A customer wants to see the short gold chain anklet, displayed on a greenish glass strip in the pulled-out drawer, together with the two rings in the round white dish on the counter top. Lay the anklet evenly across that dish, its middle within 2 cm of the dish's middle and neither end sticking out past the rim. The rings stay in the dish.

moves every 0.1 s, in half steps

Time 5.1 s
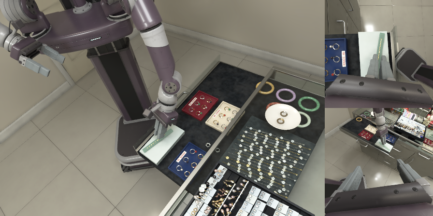C549 R381609400573564476492472404094e339508440 L459679362464589474441500580010e465565406

L496522499
L497514500
L497508500
hold
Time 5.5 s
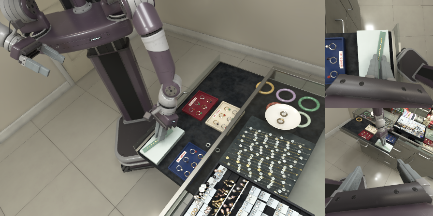C549 R381609400573564476492472404094e339508440 L459682362464589473440500580010e465569405

L499502502
hold
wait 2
L499500502499500502490
hold
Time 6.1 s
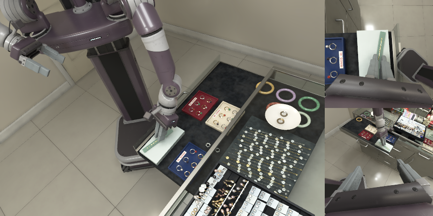C549 R381609400573564476492472404094e339508440 L459682362464589473441500580010e465569405

hold
hold
L499498502
L499488502
L499476502
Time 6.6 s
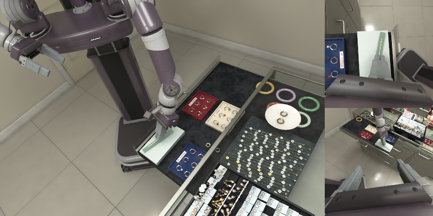C549 R381609400573564476492472404094e339508440 L459681362463589473440500580002e465568406

L500462503
L503454503
L506460502
L509470502
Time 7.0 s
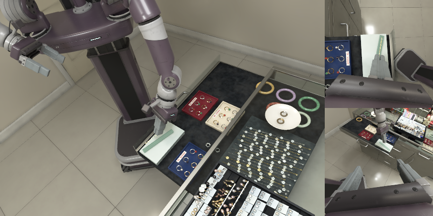C549 R381609400573564476492472404094e339508440 L460673362464589472440500580002e465561407

L504484501
hold
L499498502
hold
L502494501500498500500
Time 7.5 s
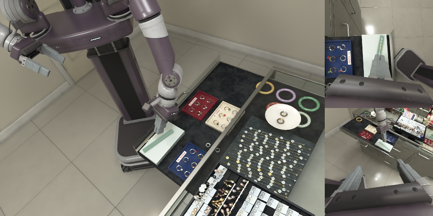C549 R381609400573564476492472404094e339508440 L460671362463589473440500580002e466559407

L507480501500490500500
L517464501500480500500
L533452504501472498500
L549446504501466498500
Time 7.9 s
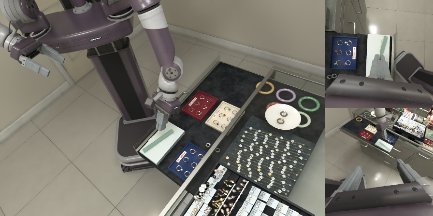C549 R381609400573564476492472404094e339508440 L463666362467589469432500574002e466553410

L560452505500462500500
L569462504500462500500
L573468505500464500500
L576474505500464500500
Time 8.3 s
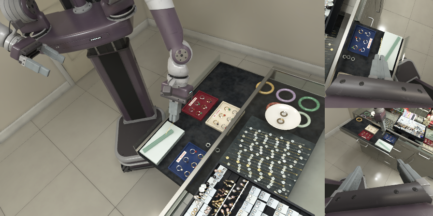C549 R381609400573564476492472404094e339508440 L479656363478589460413500549002e470546416

L577482506500462500500
L579484507501462498500
L578488509501462498500
L579490507500462500500
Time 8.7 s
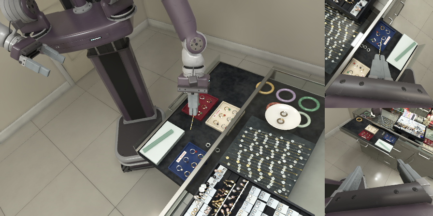C549 R381609400573564476492472404094e339508440 L497653365490589456403500522002e476544420

L579494507498462499500
L581496509500462497500
L579498510501462498500
L578498509500462500500
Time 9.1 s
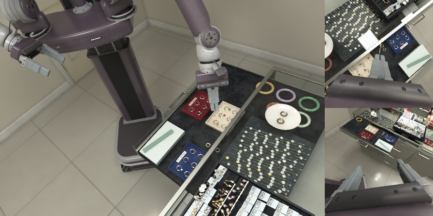C549 R381609400573564476492472404094e339508440 L514652367502589455400500494002e482546422

L578500509500462500500
L579500510501462498500
L579502510500462497500
L579504510500462497500
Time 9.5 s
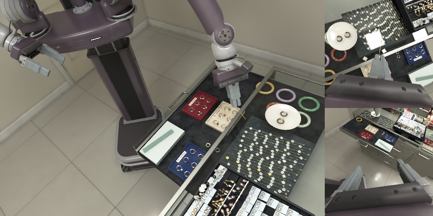C549 R381609400573564476492472404094e339508440 L532653369515589457406499466002e488549422

L576504511501462498500
L576504511501462498500
L568504511501466498500
L556502510500472497500
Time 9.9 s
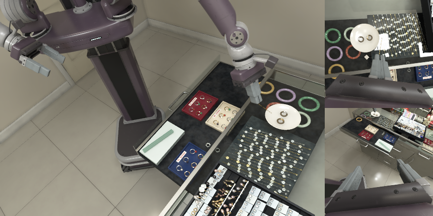C549 R381609400573564476492472404094e339508440 L547654371525589463417500444002e494555422

L541500507500480497500
L523500506500486500500
L510500503
hold
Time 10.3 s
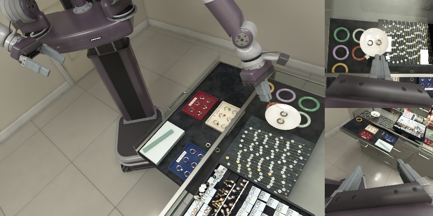C549 R381609400573564476492472404094e339508440 L556655372530589466426500433002e495558422

hold
hold
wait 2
L494496501
hold
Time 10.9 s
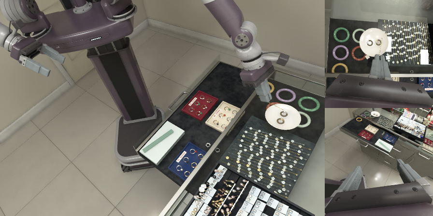C549 R381609400573564476492472404094e339508440 L555655372530589466426500433002e495558422

hold
hold
L514508496
L529520490
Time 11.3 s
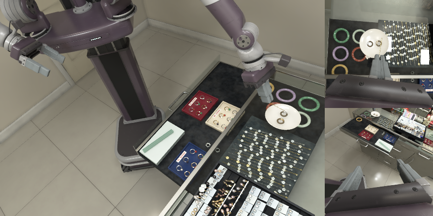C549 R381609400573564476492472404094e339508440 L557657371530589467426500433002e496560422

L537530486
L540538486
L532540490
L521538494
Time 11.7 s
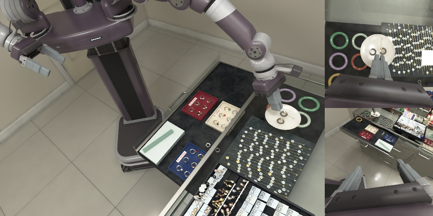C549 R381609400573564476492472404094e339508440 L565665368530590467426500433002e498576421

L510530498
L502522501
L499512502
L499508502
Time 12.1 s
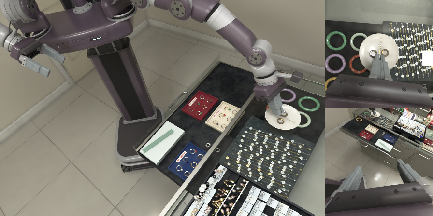C549 R381609400573564476492472404094e339508440 L566670368530589467426500433002e499585422

hold
hold
hold
L496498502500500500514
hold
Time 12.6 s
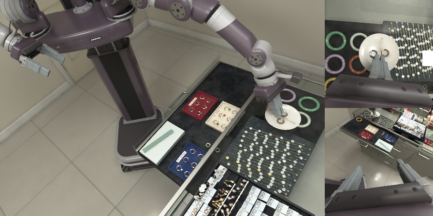C549 R381609400573564476492472404094e339508440 L566671368530589466426500433006e498586422

hold
hold
L497494503
L497486503
